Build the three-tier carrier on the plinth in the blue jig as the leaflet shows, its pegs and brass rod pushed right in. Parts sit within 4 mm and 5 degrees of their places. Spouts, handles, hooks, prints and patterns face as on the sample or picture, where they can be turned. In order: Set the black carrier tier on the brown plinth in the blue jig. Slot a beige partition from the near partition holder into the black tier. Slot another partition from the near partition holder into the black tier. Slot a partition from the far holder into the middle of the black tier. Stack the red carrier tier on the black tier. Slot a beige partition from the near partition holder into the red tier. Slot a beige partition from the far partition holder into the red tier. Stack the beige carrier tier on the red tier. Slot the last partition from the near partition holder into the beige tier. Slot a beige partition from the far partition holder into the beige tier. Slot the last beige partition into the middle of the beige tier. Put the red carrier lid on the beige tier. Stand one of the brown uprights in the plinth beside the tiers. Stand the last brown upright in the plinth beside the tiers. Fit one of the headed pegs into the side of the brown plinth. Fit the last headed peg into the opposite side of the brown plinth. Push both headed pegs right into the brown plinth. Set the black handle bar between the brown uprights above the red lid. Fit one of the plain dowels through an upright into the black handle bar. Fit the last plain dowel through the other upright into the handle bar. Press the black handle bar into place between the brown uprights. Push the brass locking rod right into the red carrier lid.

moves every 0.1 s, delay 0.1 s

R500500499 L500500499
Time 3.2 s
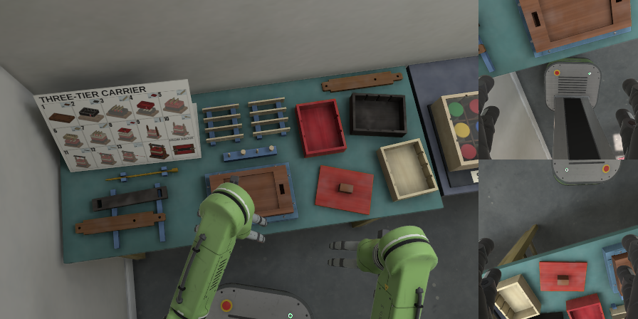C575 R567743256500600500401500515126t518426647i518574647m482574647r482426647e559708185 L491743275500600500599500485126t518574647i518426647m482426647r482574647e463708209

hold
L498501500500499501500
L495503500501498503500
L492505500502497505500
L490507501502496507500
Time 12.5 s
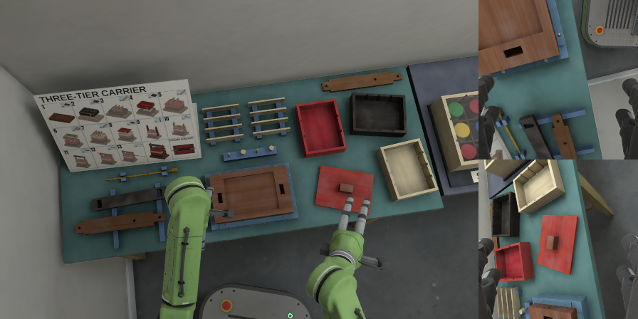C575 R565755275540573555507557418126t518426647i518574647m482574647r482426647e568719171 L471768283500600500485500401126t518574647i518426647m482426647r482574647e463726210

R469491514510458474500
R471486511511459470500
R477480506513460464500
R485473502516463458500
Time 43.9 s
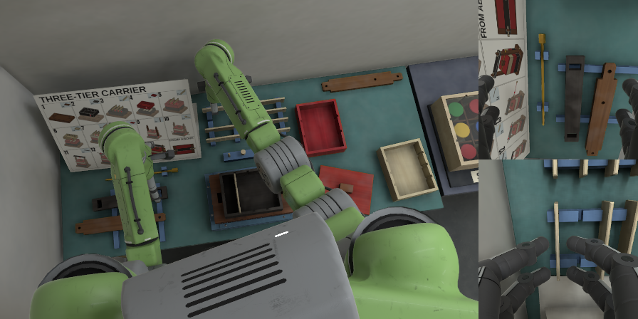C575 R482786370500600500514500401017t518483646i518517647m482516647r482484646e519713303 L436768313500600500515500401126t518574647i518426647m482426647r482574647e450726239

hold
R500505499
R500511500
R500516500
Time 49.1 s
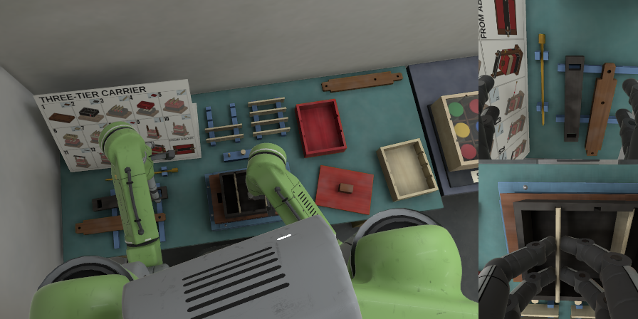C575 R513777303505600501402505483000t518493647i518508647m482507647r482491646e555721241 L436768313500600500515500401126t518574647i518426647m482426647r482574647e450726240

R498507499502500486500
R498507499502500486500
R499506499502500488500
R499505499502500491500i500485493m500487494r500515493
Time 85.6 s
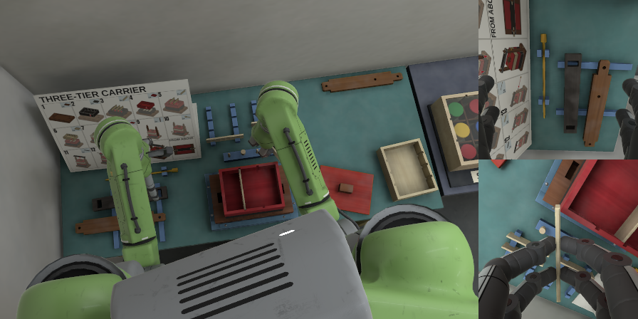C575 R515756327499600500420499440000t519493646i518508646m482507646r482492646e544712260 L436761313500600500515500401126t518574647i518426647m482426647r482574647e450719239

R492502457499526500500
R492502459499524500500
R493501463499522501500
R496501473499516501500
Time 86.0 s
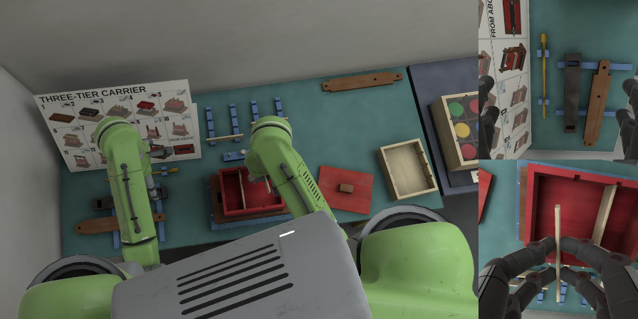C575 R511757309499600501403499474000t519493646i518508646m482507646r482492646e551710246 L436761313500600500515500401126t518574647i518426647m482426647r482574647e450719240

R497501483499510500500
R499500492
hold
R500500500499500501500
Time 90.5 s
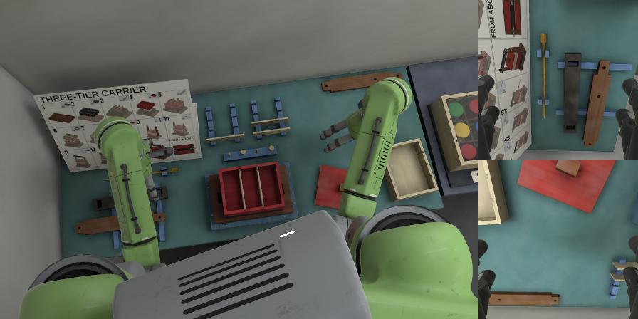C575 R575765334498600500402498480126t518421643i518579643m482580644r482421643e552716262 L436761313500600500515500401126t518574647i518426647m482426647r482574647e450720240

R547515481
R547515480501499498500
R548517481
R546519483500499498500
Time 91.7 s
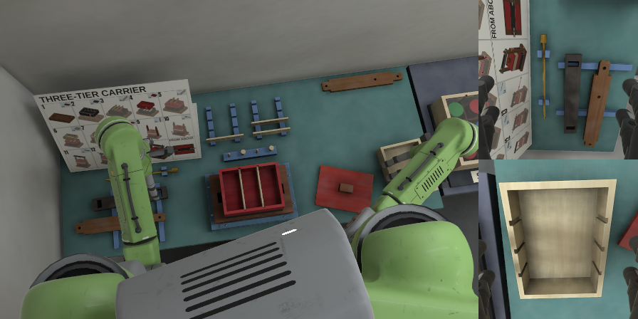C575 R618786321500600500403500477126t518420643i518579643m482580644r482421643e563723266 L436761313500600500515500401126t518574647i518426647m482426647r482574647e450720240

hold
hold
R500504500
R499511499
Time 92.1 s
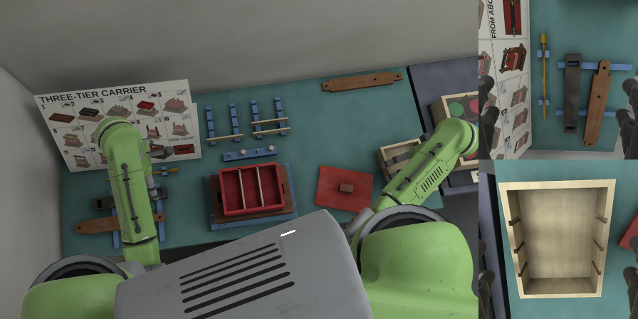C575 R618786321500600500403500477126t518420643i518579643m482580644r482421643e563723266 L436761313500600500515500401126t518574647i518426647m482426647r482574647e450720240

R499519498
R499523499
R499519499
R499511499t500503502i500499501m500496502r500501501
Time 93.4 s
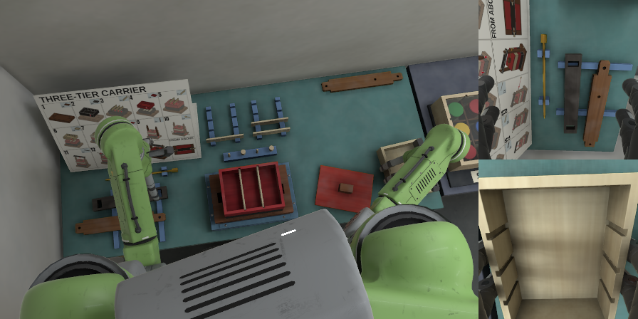C575 R618797321500600500403500477121t518428646i518565647m482565647r482433646e564725266 L436761313500600500515500401126t518574647i518426647m482426647r482574647e450720240

hold
R499498499m500458500r500544501
R499493499i500458500m500457500
R499484499500500501500
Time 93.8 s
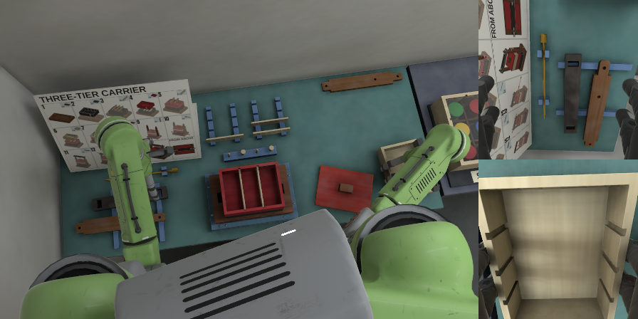C575 R617796321500600500403500477116t518432647i518564647m482564647r482434647e564725266 L436761313500600500515500401126t518574647i518426647m482426647r482574647e450720240

R499470499
R497458499501500502500
R491453501501498502500e498493500 Le500499500
R481455504500494502500
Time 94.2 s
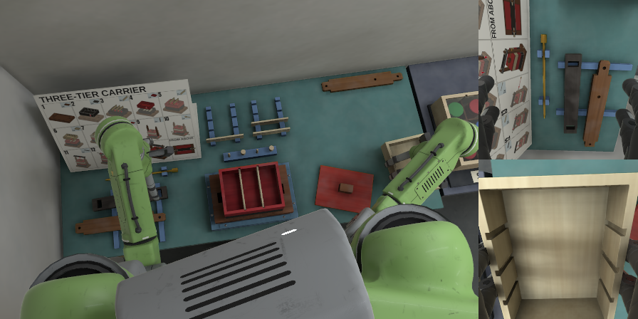C575 R617783321498600501403499477116t518432647i518564647m482564647r482434647e563722266 L436761313500600500515500401126t518574647i518426647m482426647r482574647e450720240

R467466508500489501500
R456476512500486500500
R449483513499484500500
R448484513500482500500
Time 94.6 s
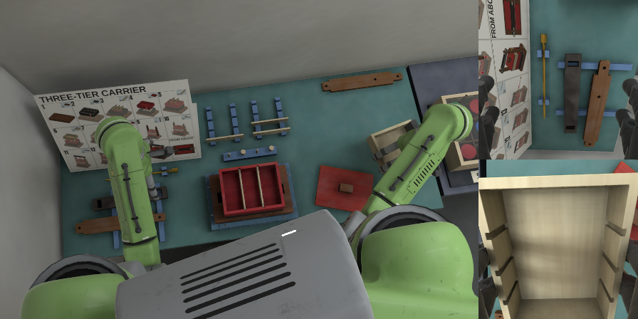C575 R602769325498600501408499461116t518432647i518564647m482564647r482434647e559720264 L436761313500600500515500401126t518574647i518426647m482426647r482574647e450719240

R449485513500482501500
R449485513500483501500
R449486513500483501500
R448485513500482501500
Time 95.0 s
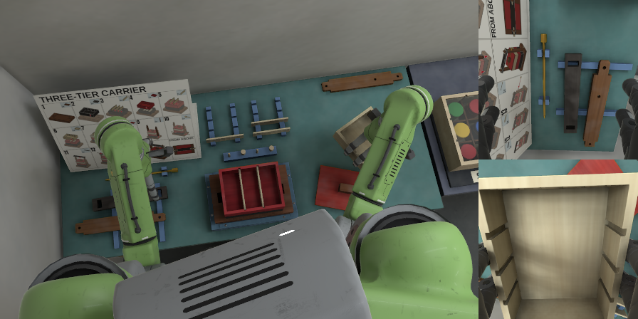C575 R580763332499600500421499439116t518432647i518564647m482564647r482434647e553718262 L436761313500600500515500401126t518574647i518426647m482426647r482574647e450719240

R448485513500482501500
R448485512500482501500
R448486510500482500500
R448487506500482500500
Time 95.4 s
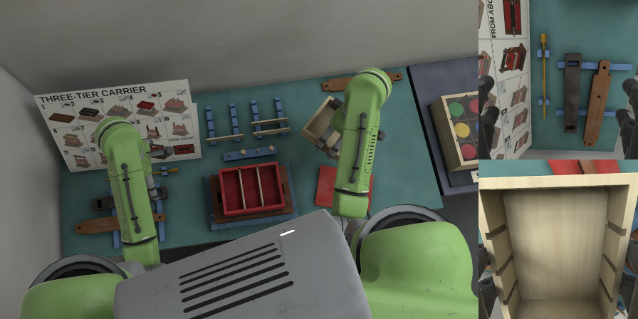C575 R558757337499600499439499420116t518432647i518564647m482564647r482434647e550715263 L436761313500600500515500401126t518574647i518426647m482426647r482574647e450719240

R449489497500481501500
R450492487500480501500
R453495476500481501500
R457498468500482501500e499495476
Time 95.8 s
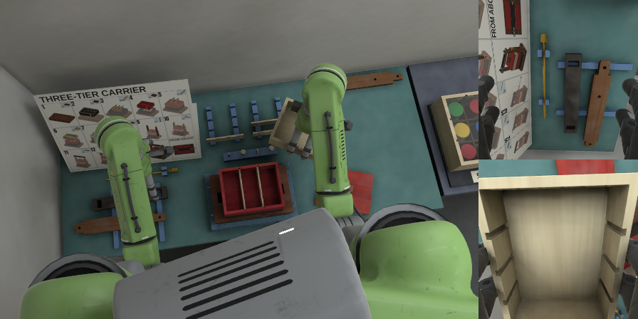C575 R537753335500600499464499407116t518432647i518564647m482564647r482434647e547712263 L436761313500600500515500401126t518574647i518426647m482426647r482574647e450719240

R460501463500482501500e503496473
R462502461500482500500
R463503460500482500500
R463503460499483501500
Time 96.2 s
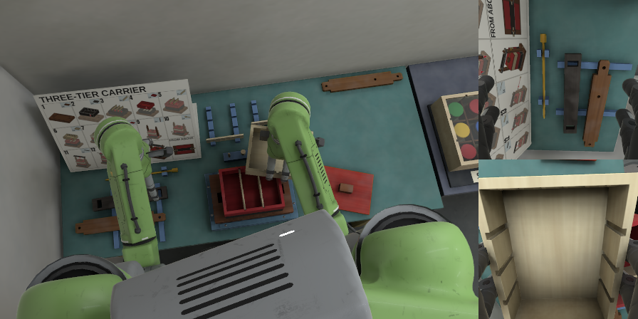C575 R519754320501600500490500400116t518432647i518564647m482564647r482434647e548711252 L436761312500600500515500401126t518574647i518426647m482426647r482574647e450719240

R466504462499485501500t500519504
R470504466499487501500
R480506474499491500500
R490507483500495500500
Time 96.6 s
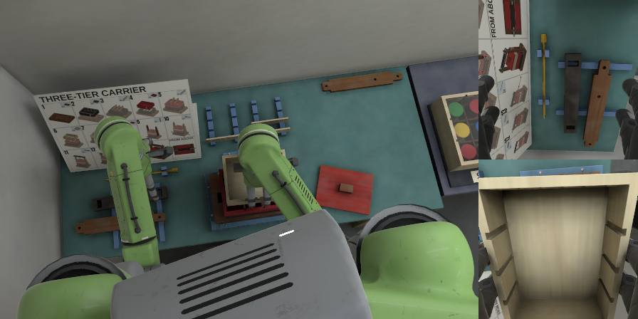C575 R506755305501600500511500401116t518432647i518564647m482564647r482434647e551711247 L436761313500600500515500401126t518574647i518426647m482426647r482574647e450719240

R497504492500498501500
R500501497
hold
hold
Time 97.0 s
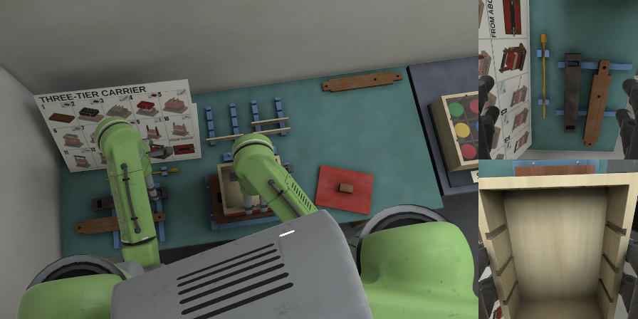C575 R504757302501600500514500401116t518432647i518564647m482564647r482434647e553712245 L436761313500600500515500401126t518574647i518426647m482426647r482574647e450719240

R500501499
R500504500
R500506500500501500500
R500507499
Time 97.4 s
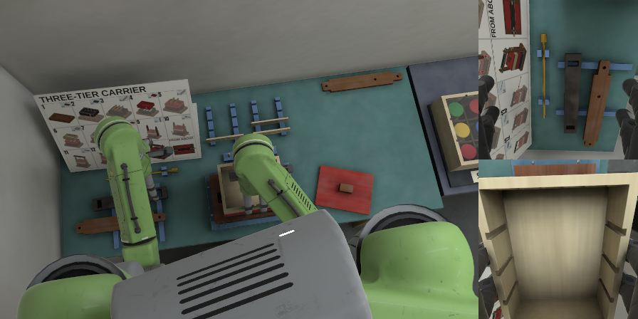C575 R504758302500600500514500401116t518432647i518564647m482564647r482434647e553712245 L436761313500600500515500401126t518574647i518426647m482426647r482574647e450719240

R500506498
R500505499
hold
hold
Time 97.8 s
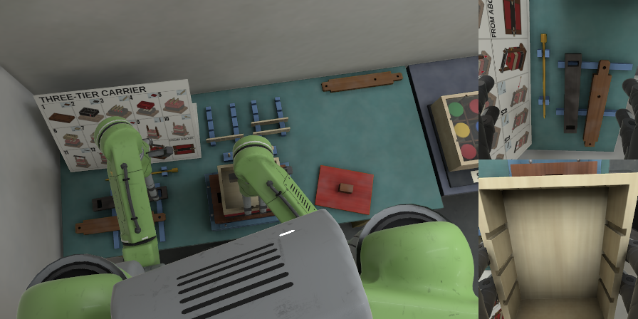C575 R504761302500600500513500401116t518432647i518564647m482564647r482434647e553713245 L436761313500600500515500401126t518574647i518426647m482426647r482574647e450719240

hold
Rt500509503i500479503m500478503r500522504
Rt500499500i500500501m500500501r500500501
R501499499i500501500m500501500r500499500
Rt500499500i500501500m500501500r500499500
Rt500499500i500501500m500501500r500499500
Rt500499500i500502500m500502500r500498500
R500493499t500494498i500509499m500509499r500492499
R500485499t500493498r500493499
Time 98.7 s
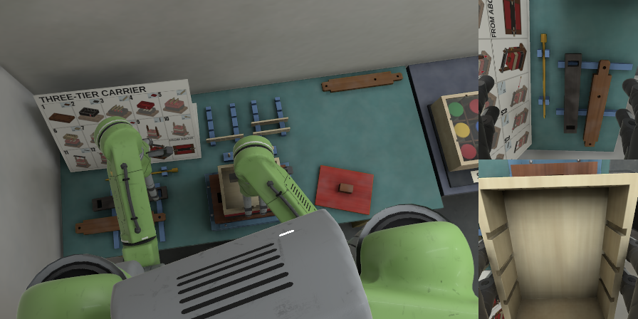C575 R504761302500600500513500401124t518427647i518568647m482568647r482431646e553714245 L436761313500600500515500401126t518574647i518426647m482426647r482574647e450719240

R501473499t500496499
R500465502t500507502i500495501m500495501r500506501
R495471513t500515502i500488501m500488501r500512501
R490484524t500515501i500488501m500489501
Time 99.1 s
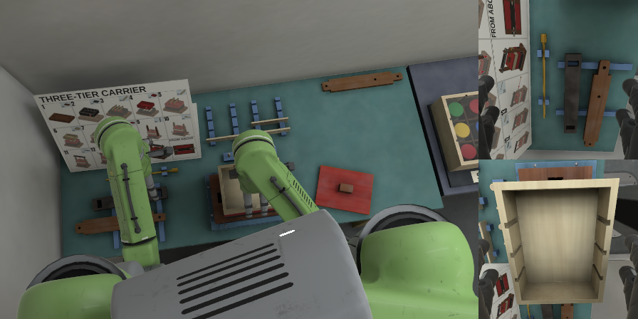C575 R504751303500600500513500401126t518424646i518575646m482575646r482425646e552708246 L436761313500600500515500401126t518574647i518426647m482426647r482574647e450719240

R487494530t500510500i500489500m500489500r500511500
R486498532t500507500i500490500m500489500r500512500
R486499532t500505500i500490499m500489500r500512500
R487500531t500504500i500490500m500489500r500512500
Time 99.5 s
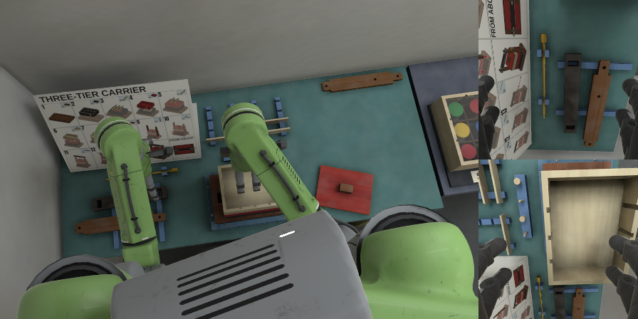C575 R499746315501600499513499401103t518440647i518559647m482559647r482441647e544706257 L436761313500600500515500401126t518574647i518426647m482426647r482574647e450719240

R487500530t500505500i500489500m500489500r500512500
R487500530501500501500t500507500i500488500m500489500r500512500
R487504530t500509500i500489500m500489500r500512500
R488510529t500509500i500489500m500489500r500512500
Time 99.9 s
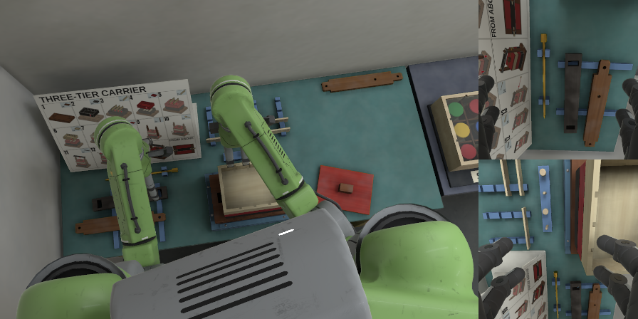C575 R493747328501600499513499401083t518447647i518546647m482546647r482456647e536705268 L436761313500600500515500401126t518574647i518426647m482426647r482574647e450719239

R490518525t500509500i500488500m500488500r500512500
R492524520t500509500i500488500m500488500r500512500
R494530513t500509500i500488500m500488500r500512500
R496533508t500512500i500487500m500487500r500512500
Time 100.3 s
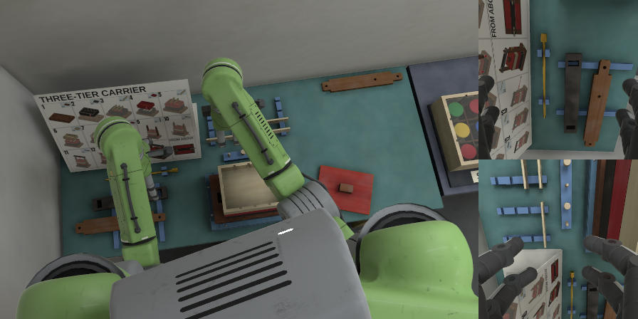C575 R488754340500600499513499401058t518459647i518532647m482532647r482470647e530707278 L436761313500600500515500401126t518574647i518426647m482426647r482574647e450719239

R498534505t500512500i500488500m500488500r500507500
R499534504t500513500i500494500m500494500r500505500
R498535504501499501500t500513500i500495500m500496500r500504500
R498534505t500504499i500493498m500493498r500506499
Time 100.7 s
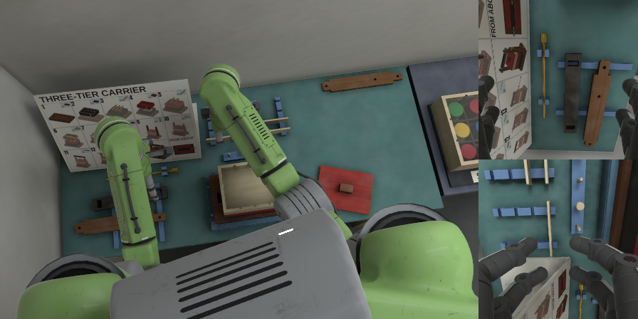C575 R487768343500600499513499401030t518473647i518519647m482519647r482480647e529712280 L436761313500600500515500401126t518574647i518426647m482426647r482574647e450719239

R498532505t500510496i500483494m500483494r500517494
R498529504501500500500t500503499i500498499m500497499r500502499
R499521502t500509498i500493497m500493497r500508497
R500512500t500499502i500509503m500509503r500492503
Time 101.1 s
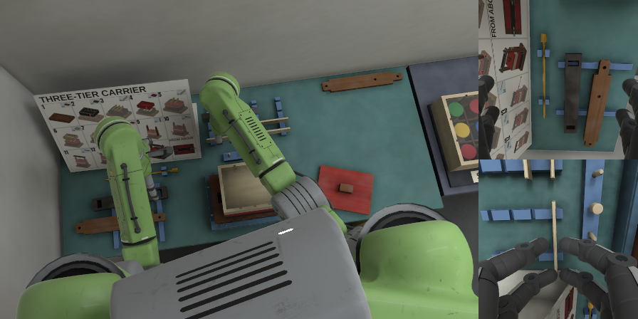C575 R486782346500600499514499401008t518484645i518508644m482508644r482492644e528716282 L436761313500600500515500401126t518574647i518426647m482426647r482574647e450719239

R501505499
hold
hold
hold
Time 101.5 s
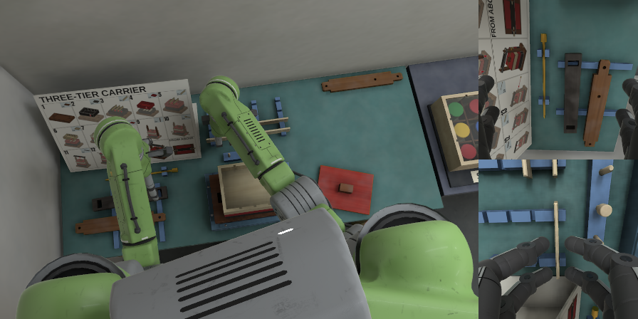C575 R485785346500600500514500401016t518484647i518515646m482515646r482485646e528716282 L436761313500600500515500401126t518574647i518426647m482426647r482574647e450719239

hold
R500506500
R500513500
R501517500
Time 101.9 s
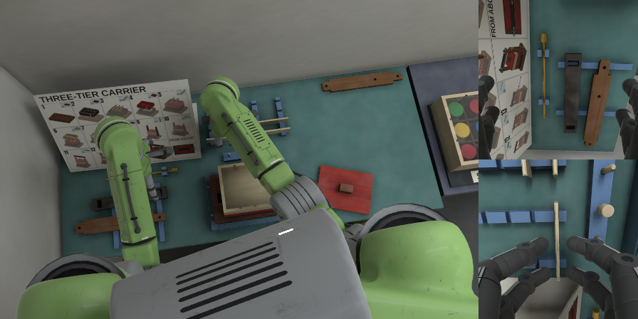C575 R485787346500600500514500401017t518483647i518516647m482516647r482484647e528717282 L436761313500600500515500401126t518574647i518426647m482426647r482574647e450719239

R501518500
R501514499
R501509498t500503500i500497500m500497500r500503500
R500504499t500505500i500495500m500495500r500505500
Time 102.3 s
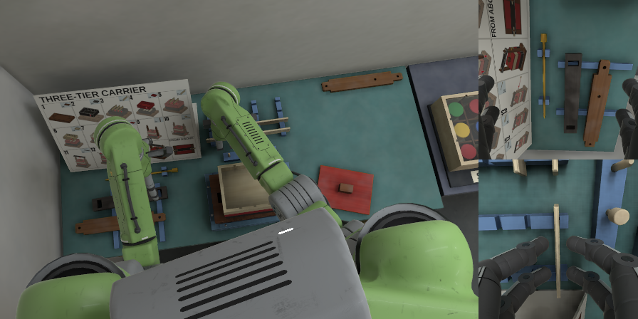C575 R485794346500600499514499401017t518483647i518516647m482516647r482484647e527718283 L436761313500600500515500401126t518574647i518426647m482426647r482574647e450719239

Rt500505500i500495500m500495500
Rt500505500i500495500m500495500r500505500
Rt500505500i500495500m500495500r500505500
Rt500505500i500495500m500495500r500505500
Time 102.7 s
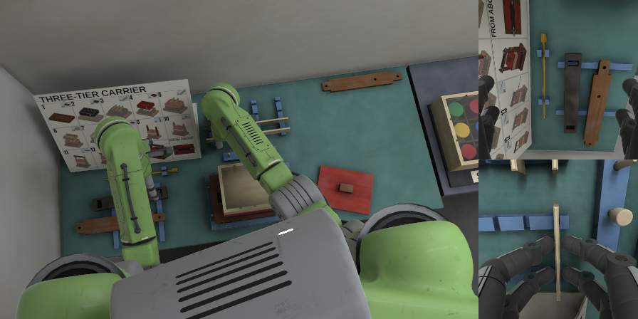C575 R485795346500600500514500401005t518490647i518511647m482511647r482490647e527718283 L436761313500600500515500401126t518574647i518426647m482426647r482574647e450719239

Rt500505500i500495500m500495500r500505500
R501494499t500503498i500495498m500495498r500504498
R501486499t500507496i500489495m500490495r500510495
R501472499t500510494i500484491m500484491r500515492
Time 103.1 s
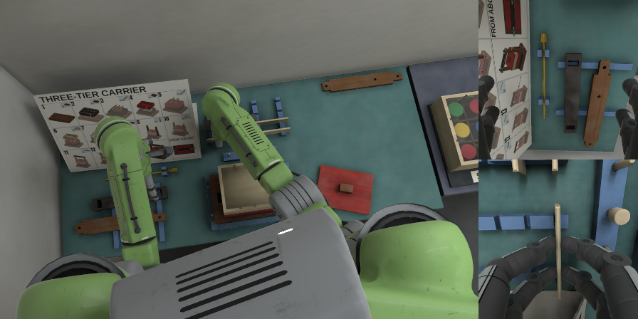C575 R485793346500600500514500401001t518492647i518509647m482509647r482492647e527718283 L436761313500600500515500401126t518574647i518426647m482426647r482574647e450719239

R501461498500502500500
R502456496500510500500i500486493m500486493
R503456493500519500500
R503456492499524500500
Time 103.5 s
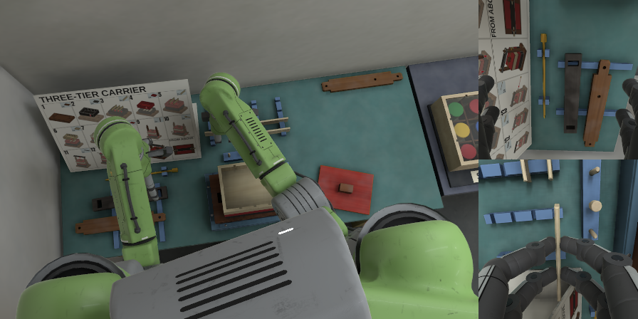C575 R486777345500600501504501400000t518492646i518508646m482508646r482492646e528715281 L436761313500600500515500401126t518574647i518426647m482426647r482574647e450719239

R504457491499526500500
R504457490499526500500
R504457489499525500500
R505460485498526500500
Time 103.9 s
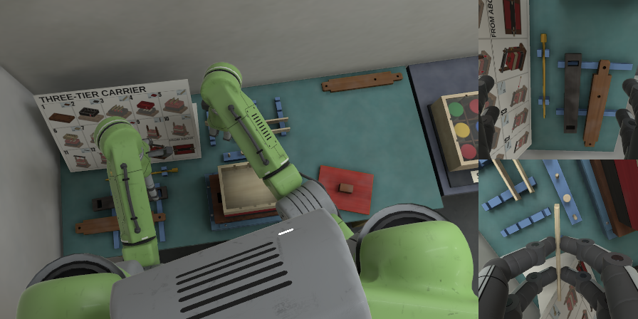C575 R487759342499600501467500405000t518492646i518508646m482508646r482492646e530709278 L436761313500600500515500401126t518574647i518426647m482426647r482574647e450719239

R506466481498527500500
R507477475499528500500
R507488469499528500500
R507496462498527500500e515499474
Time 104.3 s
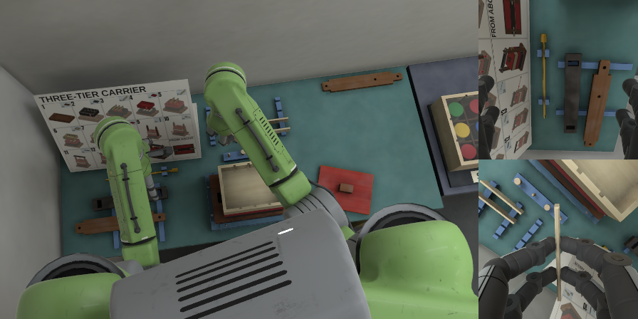C575 R490746333498600501433499426000t518492646i518508646m482508646r482492646e533702272 L436761313500600500515500401126t518574647i518426647m482426647r482574647e450719239

R508500458498527500500e517504472
R509502457499527500500e519506471
R508502458499526500500e520507472
R508502459499524500500
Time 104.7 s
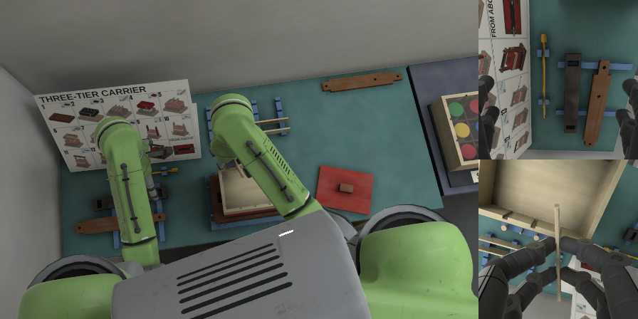C575 R493746316498600501410498457000t518492646i518508646m482508646r482492646e541703260 L436761313500600500515500401126t518574647i518426647m482426647r482574647e450719240

R507501463498522500500
R505501472498516500500
R503501483499510500500
R502501492499505500500
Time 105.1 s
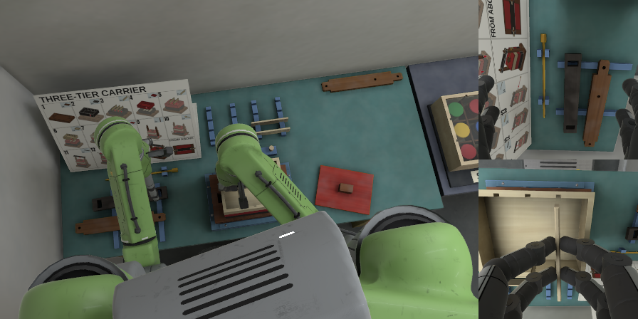C575 R495746302498600500401498483000t518492646i518508646m482508646r482492646e549702250 L436761312500600500515500401126t518574647i518426647m482426647r482574647e450719240

hold
R500500499
hold
hold
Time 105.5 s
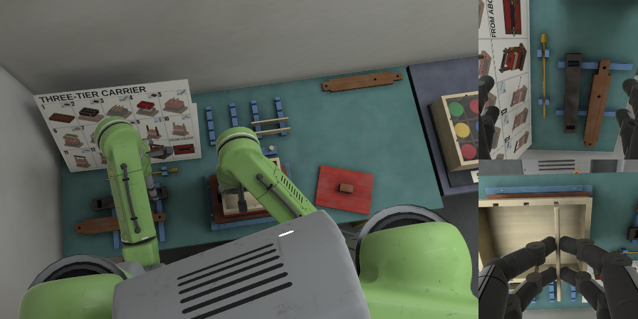C575 R495747301498600499401498486000t518492646i518508646m482508646r482492646e550702249 L436761313500600500515500401126t518574647i518426647m482426647r482574647e450719240

R500502499
R500504499
R500507499e501510499 Le500499500
R500508499e501512499 Le500498500
R500509499
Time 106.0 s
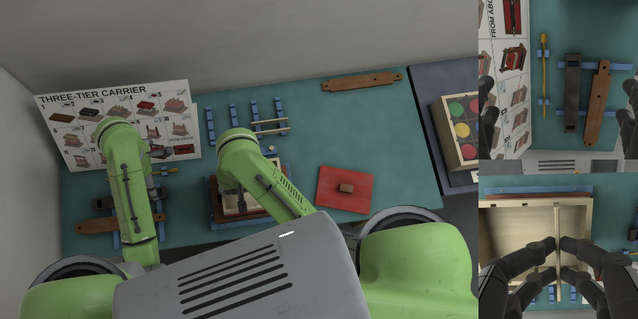C575 R495748301498600499401498486000t518492646i518508646m482508646r482492646e550704249 L436761313500600500515500401126t518574647i518426647m482426647r482574647e450719240

R501511499500500501500
R501512499500500503500
R501512499500500505500
R501511499499500508500
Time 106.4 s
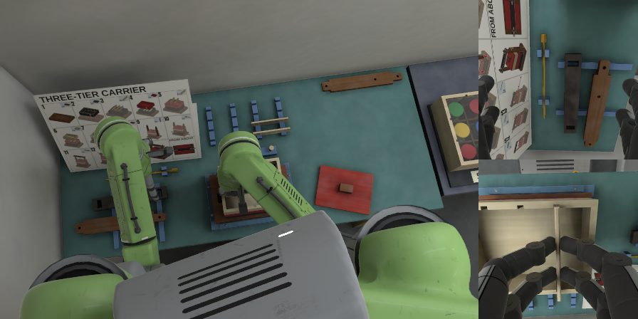C575 R495753301496600499401496486000t518492646i518508646m482508646r482492646e551707248 L436761313500600500515500401126t518574647i518426647m482426647r482574647e450719240

R502509499499500511500
R502508499498500513500
R502508499498500513500
R502506499499500512500
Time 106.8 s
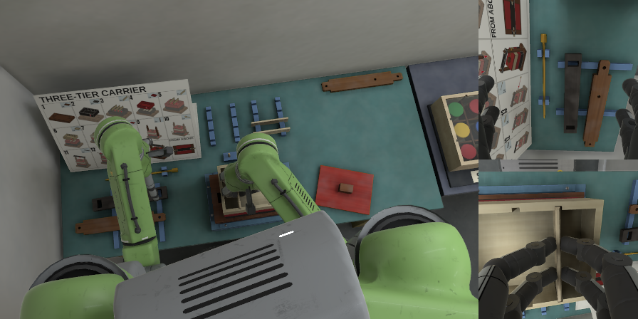C575 R495757301481598497403481486000t518493646i518508646m482508646r482493646e554711244 L436761313500600500515500401126t518574647i518426647m482426647r482574647e450719240

R501505500499500509500
R500503500499500505500
R500501499500500502500
hold
